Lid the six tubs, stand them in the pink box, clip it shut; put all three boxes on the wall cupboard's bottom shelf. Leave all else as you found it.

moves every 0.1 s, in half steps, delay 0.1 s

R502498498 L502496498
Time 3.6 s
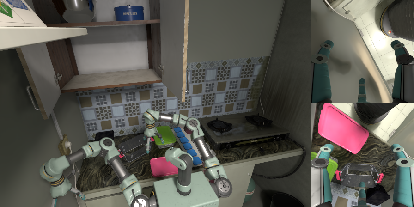C526 R486690478500600500402500478142t500418647i571541647m429541647e554646466 L378700381500600500597500522142t500582647i571459647m429459647e422656433

B501497499
B503489495
B506478490
B509467484
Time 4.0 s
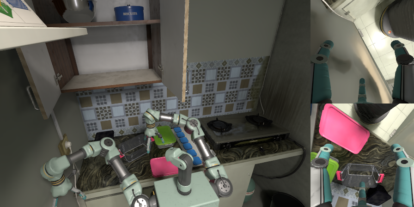C526 R488690479501600500402501479142t500418647i571541647m429541647e556647467 L379700383501600500598499521142t500582647i571459647m429459647e424656434

R516498503 B512456480
L510494502 B515447475
B516440472
B517435470
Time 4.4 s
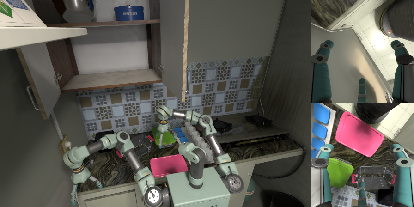C526 R513690491500600500401500485142t500418647i571541647m429541647e577647473 L399699402500600500599500516142t500582647i571459647m429459647e443656448

B518432469
B518432468
B518433468
B517435470
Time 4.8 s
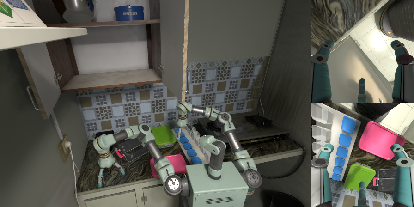C526 R554690506500600499400500495142t500418647i571541647m429541647e618646483 L431700429500600500600500506142t500582647i571459647m429459647e482656472

B516440473
B514447476
B512456479
B509466483
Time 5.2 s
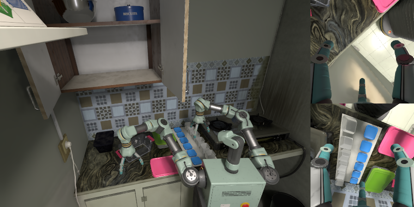C526 R581690514500600499400500501142t500418647i571541647m429541647e640646486 L453699445500600500600500499142t500582647i571459647m429459647e504656483

B506477489
B504488495
hold
hold
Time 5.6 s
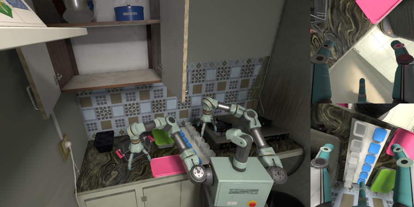C526 R593690517500600500400500504142t500418647i571541647m429541647e654646488 L463699451500600500600500496142t500582647i571459647m429459647e518656489

hold
hold
hold
hold
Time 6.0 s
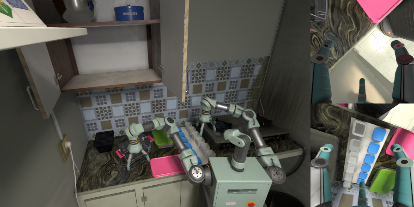C526 R591690517500600500400500504142t500418647i571541647m429541647e654646488 L461700451500600500600500497142t500582647i571459647m429459647e517656489

hold
hold
R542506484t500502500i499499500m501499500
R585514472t500510500i492495500m508495500
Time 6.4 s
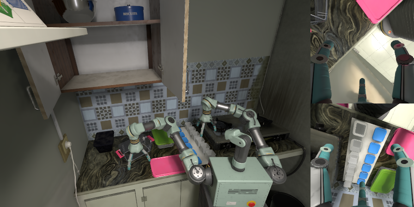C526 R592690517500600499400500504142t500418647i571541647m429541647e654646488 L462700451500600500600500497142t500582647i571459647m429459647e518656489

R625520463t500512500i490494500m510494500
R643524459t500510500i491495500m509495500
R645526455t500503501i495497501m505497501
R643526455t500518502i474485502m526485502
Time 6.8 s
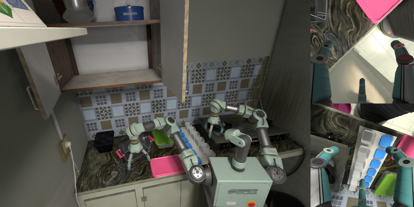C526 R609693512500600500400500504122t500431647i560535647m440535647e671648488 L462700451500600500600500497142t500582647i571459647m429459647e518656489

R641526454t500499499i498499499m502499499
R641524454t500498498 L500498498
R643526455t500493498
R643526455
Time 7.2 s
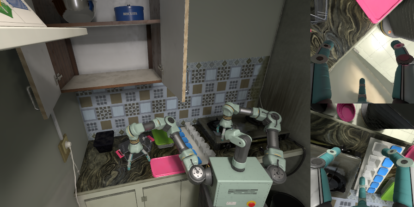C526 R630698506500600500400500504112t500433647i554531647m446531647e693651485 L462700451500600500600500497142t500582647i571459647m429459647e518656489

R643526455
R643526455i501501500m499501500
R643526455
R643526457
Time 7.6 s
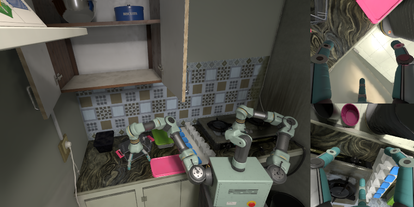C526 R652702500500600500400500504117t500433647i558533646m442533646e714656475 L462700451500600500600500497142t500582647i571459647m429459647e518656489

R643526457
R641526456
R641526454
R641526454
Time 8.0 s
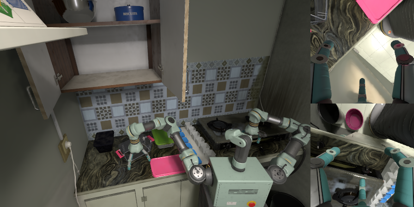C526 R673706494499600500400499504118t500433647i558534646m442534646e731662461 L462700451500600500600500497142t500582647i571459647m429459647e518656489

R641526454
R639526456
R628524458
R613520463
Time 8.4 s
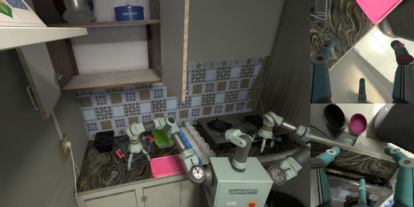C526 R695710487499600500400499504118t500433647i558534646m442534646e744671444 L462700451500600500600500497142t500582647i571459647m429459647e518656489

R589516471
R565510478
R539506487
hold
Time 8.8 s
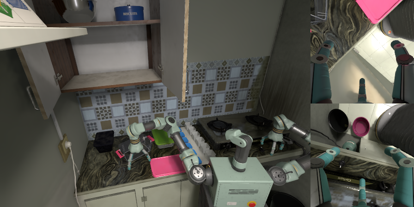C526 R709713483499600500400499504118t500433647i558534646m442534646e749678432 L462699451500600500600500497142t500582647i571459647m429459647e518656489

hold
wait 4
R499496496
R499494496
hold
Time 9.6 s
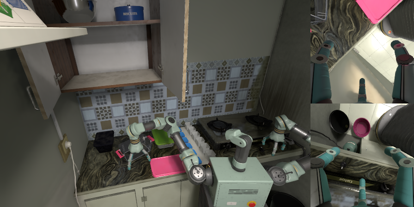C526 R710713483500600500400500504118t500433647i558534646m442534646e750679431 L462700451500600500600500497142t500582647i571459647m429459647e518656489

hold
hold
hold
L510484457485482501500
L520468416469462502500
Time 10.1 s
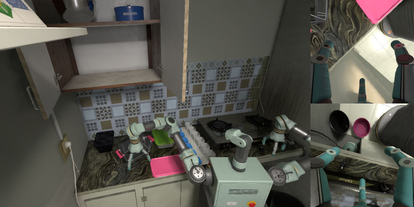C526 R710713483500600500400500504118t500433647i558534646m442534646e750679431 L462700451500600500600500497142t500582647i571459647m429459647e518656489

L537452383456444506500
L549440375450436506500
L562430382447432508500
L574424390445428510500e482542511
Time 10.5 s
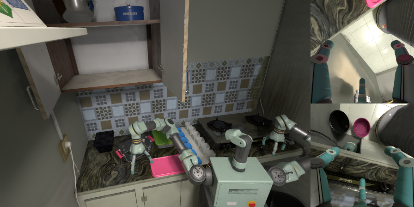C526 R710713483500600500400500504118t500433647i558534646m442534646e750679431 L468693434500598479597505523142t500582647i571459647m429459647e515660490

L586418407447426512500
L595414419446426514500
L604414437448426518500
L611416452449426521500
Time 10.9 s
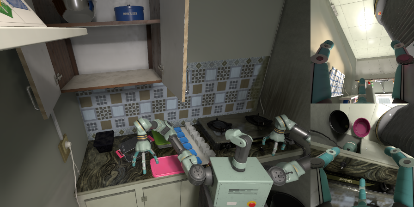C526 R710713483500600500400500504118t500433647i558534646m442534646e750679431 L481680419508588454581521554142t500582647i571459647m429459647e512666491

L618420472451426523500
L622424489450426525500e488552510
L627432507452426527500
L630440521453426530500
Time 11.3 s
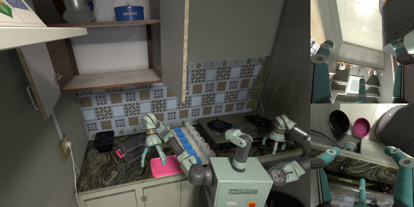C526 R710713483500600500400500504118t500433647i558534646m442534646e750679431 L501667415521574436547550573142t500582647i571459647m429459647e509676493

L631452538455426534500
L631462550454428536500e490562508
L628478564456428538500e492566509
L626492574457430541500
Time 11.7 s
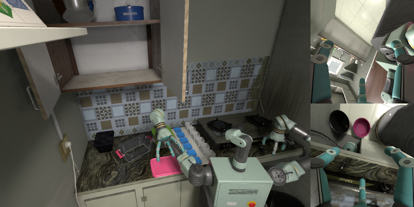C526 R710713483500600500400500504118t500433647i558534646m442534646e750679431 L519660420532564430513570570142t500582647i571459647m429459647e507682494

L622508583459432545500
L617522588458434547500
L611536591462438548500e490568498
L609540591469442545500e500552502
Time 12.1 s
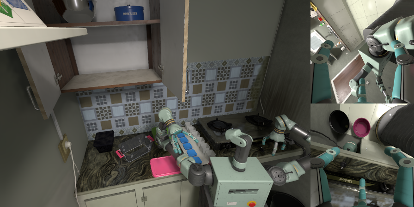C526 R710713483500600500400500504118t500433647i558534646m442534646e750679431 L541662435544556430469583547142t500582647i571459647m429459647e505695494

L612520581489452537500e526502515
L623494571509464526500e554450527
L630474564529472520500
R501498496 L636470565540476516500
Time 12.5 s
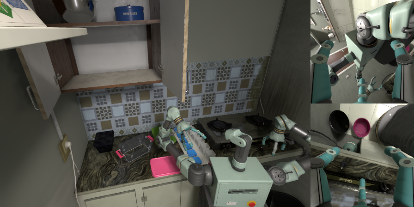C526 R710713483500600500400500504118t500433647i558534646m442534646e750679431 L556664447548561437447578535142t500582647i571459647m429459647e508696496

L631472572549474518500
L623476581555470519500
L604480596563464523500
L583480608569462524500
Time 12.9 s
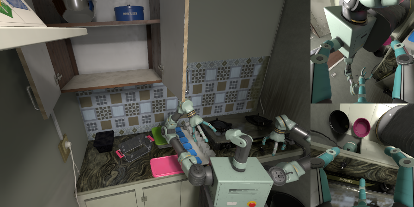C526 R711713483500600500400500504118t500433647i558534646m442534646e750679431 L576661459548578460435562543142t500582647i571459647m429459647e517678498

L551474622574458527500
L520468628576458529500
L488468624572462530500
L466480612565472531500
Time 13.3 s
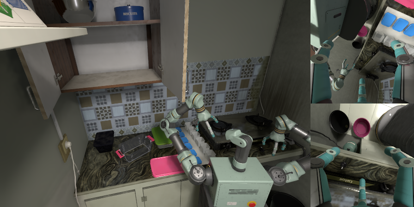C526 R711713483500600500400500504118t500433647i558534646m442534646e750679431 L585659479539592501418535545142t500582647i571459647m429459647e516658489

L458524588550496536500
L463574566533518541500
L470616547519538547500
L475640536513548549500
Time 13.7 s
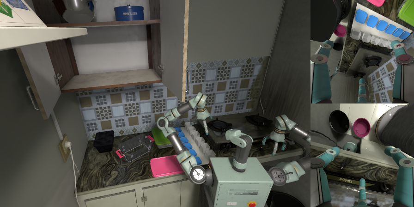C526 R710713482500600500400500504118t500433647i558534646m442534646e750679431 L579663493521594525413506549142t500582647i571459647m429459647e511648479

L477648524511556549500
L477650516509562549500
L474652507509568547500
L475650501508570544500e492560531
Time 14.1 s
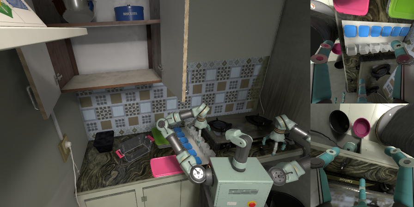C526 R710713483500600500400500504118t500433647i558534646m442534646e750680431 L575686498504596527432483571142t500582647i571459647m429459647e509655483

L479638494509570538500e492560529
L484620489506566534500
L486592487505554525500
L490564488503540517500
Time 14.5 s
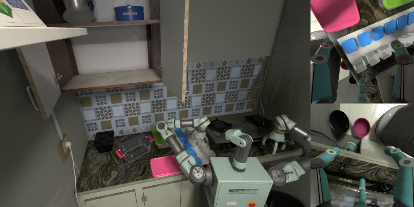C526 R710713483500600500400500504118t500433647i558534646m442534646e750679431 L572707498494595531466468589142t500582647i571459647m429459647e507663487

L494536491
L495518495501512504500
L496506497
hold
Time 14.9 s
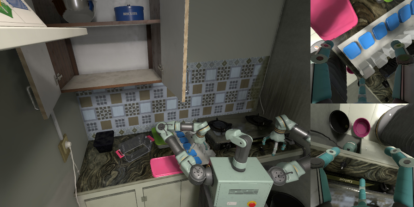C526 R710713483500600500400500504118t500433647i558534646m442534646e750679430 L571713497493594533481466592142t500582647i571459647m429459647e507667488

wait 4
L496496497
hold
hold
hold
L499498494493536505500t500496500i496502500m504502500
L500500492486574509500t500488500i490506500m511506500
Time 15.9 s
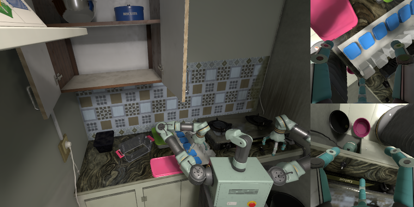C526 R710713483500600500400500504118t500433647i558534646m442534646e750679431 L571713497493594533481466592142t500582647i571459647m429459647e507667488

L500502490479606514500t500488500i490506500m510506500
L500502488475622515500t500490500i491505500m509506500
L502502488474626517500t500494500i491505500m509506500
L504502489474628517500t500495500i490506500m510505500
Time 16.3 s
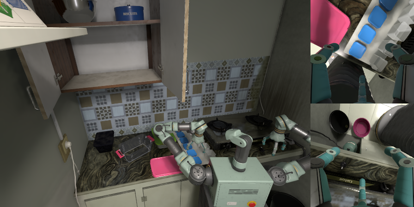C526 R710713483500600500400500504118t500433647i558534646m442534646e750679431 L571714495501597524532477592120t500568647i559466647m441466647e503668486

L504502489474628517500t500495500i497502500m504502500
L504504489475630515500t500494500i497502500m504502500
L504504489475630511500t500497500i494503500m505503500
L504504489478630506500t500484500i472516496m527516496
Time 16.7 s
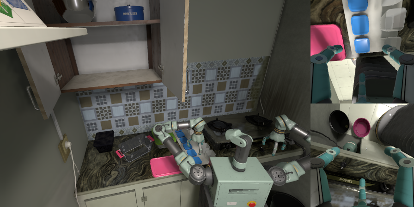C526 R710713483500600500400500504118t500433647i558534646m442534646e750679431 L572714493503600508584493554104t500561647i552470647m449470647e501668485

L502504488481630494500t500498500i499501500m501500500
L502504488483630484500t500500499
L500504488482630476500
L502504488483628474500m494497500
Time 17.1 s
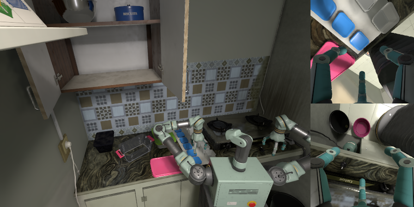C526 R711713483500600500400500504118t500433647i558534646m442534646e750679430 L573715491506600494599493489093t500557647i547473647m454473647e502669486

L502504488483628472500
L504504489483628472500
L504506491483630472500
L504510491485624473500
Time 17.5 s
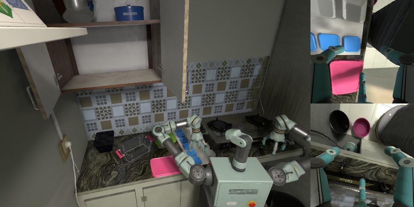C526 R710713483500600500400500504118t500433647i558534646m442534646e750679430 L574716489511597477563475427098t500557646i550472647m451472647e501673487

L504526491488596479500
L502542492492562486500
L499550494495534493500
L499548496499518496500
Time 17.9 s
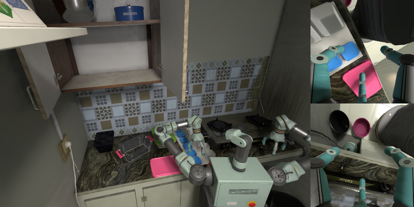C526 R711713483500600500400500504118t500433647i558534646m442534646e750679430 L575720488508594468527467410098t500557646i550472647m451472647e503675489

L498532498
L498518498
hold
hold
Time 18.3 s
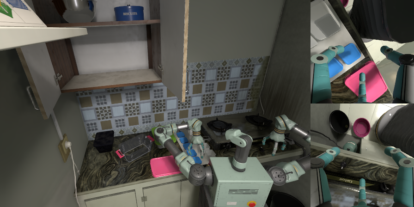C526 R710713483500600500400500504118t500433647i558534646m442534646e750679430 L575726488508594467521466408098t500557646i550472647m451472647e503679490

hold
hold
L498532500
L500566500
L500596500
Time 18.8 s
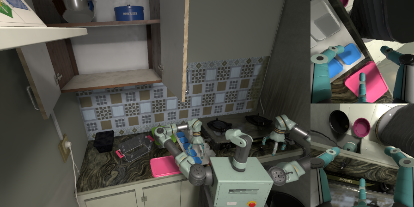C526 R710713483500600500400500504118t500433647i558534646m442534646e750679430 L575728488508594467521466408098t500557646i550472647m451472647e503679490

L500604500t500494501i497501500m503502500
L498586500i496502500
L498562498t500494500m504502499
L498536498t500498500i496502500m504502500
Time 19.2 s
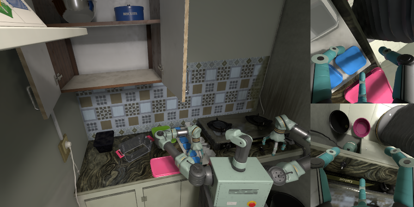C526 R710713483500600500400500504118t500433647i558534646m442534646e750679430 L575742488507594467521466408091t500552647i547473647m453473647e502688492

Lt500499500i496502500m504502500
Lt500496500i494504500m507504500
L498500498t500480497i475514495m525514495
L498486498498500500500t500466490i459523484m541523484
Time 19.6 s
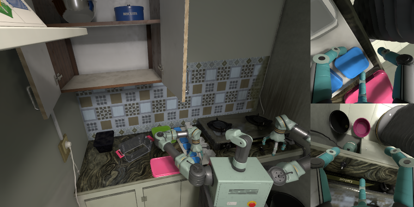C526 R710713483500600500400500504118t500433647i558534646m442534646e750679430 L575746489508594467521467408082t500548647i544476647m457476647e502691492

L498464498t500505500i499497500m500497500
L500424498i502493501m498491501
L504392499i502489501m498487501
L524386503i500493500m500493500
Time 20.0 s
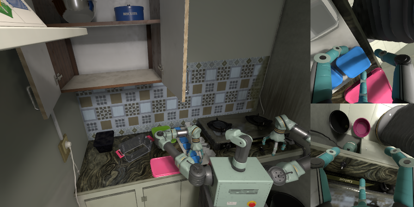C526 R710713483500600500400500504118t500433647i558534646m442534646e750679430 L575740489508594467521466409080t500545646i544478647m456477647e502689492

L549400508i498494500m501495500
L586436517
L615466525i497498500
L625486527m502501500
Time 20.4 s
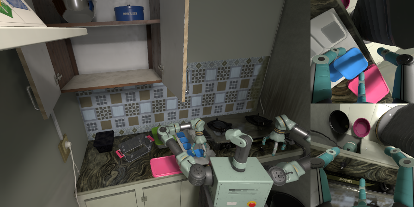C526 R710713482500600500400500504118t500433647i558534646m442534646e750679430 L583726490508594467521466408087t500549646i544472647m456471647e508680494

L620496523i497501500m502502500
L594498518i497502500m503503500
L567500511i497503500m503503500
L539500508i497503500m504503500
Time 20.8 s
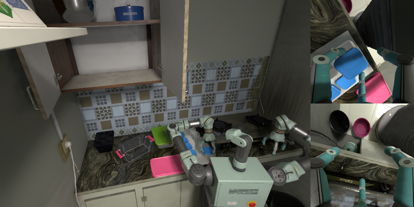C526 R711713483500600500400500504118t500433647i558534646m442534646e750679431 L601725494507594466521465409086t500549646i543472647m456473647e526678501

Li497503499
hold
L500498498i497502499m504502499
Li497502500
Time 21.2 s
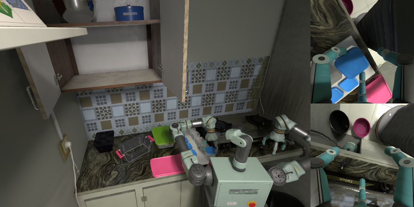C526 R710713483500600500400500504118t500433647i558534646m442534646e750679431 L604725495508594466521466409084t500549646i543475646m456475647e531678503

Li496502500m505502499
hold
Lm504501500
hold
L500500502493500507500
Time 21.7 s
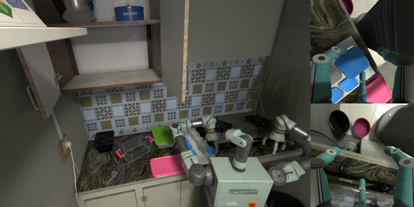C526 R710713483500600500400500504118t500433647i558534646m442534646e750679430 L604725495508594467521466409083t500549646i544476646m457476646e531678503

L503504507486500511500i495501501m505500500
L508508512478500516500
L508510514476502518500
L506514509481502515500i494500500
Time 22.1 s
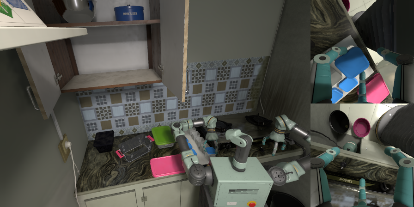C526 R710713483500600500400500504118t500433647i558534646m442534646e750679430 L605726496503592460523460411083t500549646i544476647m457476646e534678504

L501518504
L498516500
Li494500499
L495504495m506501500
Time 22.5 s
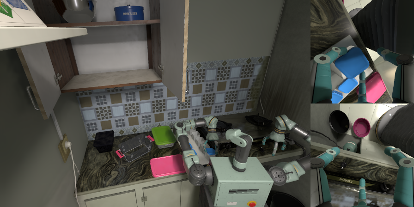C526 R711713483500600500400500504118t500433647i558534646m442534646e750679431 L606729497498589454525455414083t500549646i543475647m457475646e539678505

L494500491
L492498488i494501499
L492498486502500498500
L491502486509500494500
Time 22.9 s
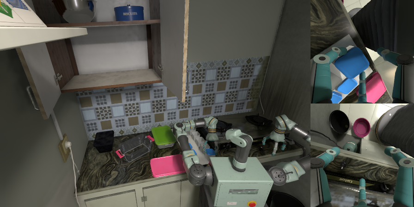C526 R710713483500600500400500504118t500433647i558534646m442534646e750679431 L605729496497589454525456414083t500549646i543475647m457475647e539679505

L491508486516500489500m507501500
L491514486523500484500i494501500
L491516486523500484500t500505500i498499500m503499500
L494512489519500487500t500509500i502496500m498496500
